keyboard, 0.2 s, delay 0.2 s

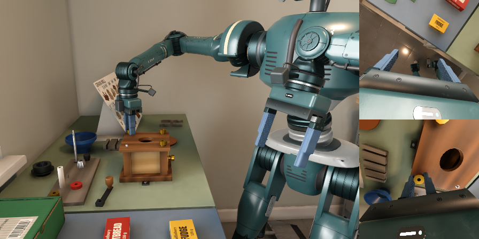R -177 313 944, 0 100 0, 56 0 -83, 24. L 197 212 513, -29 95 -12, -39 0 92, 102. Base. Camera 444, 0 28 96, 100 0 0

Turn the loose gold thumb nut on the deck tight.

R> e25 x10
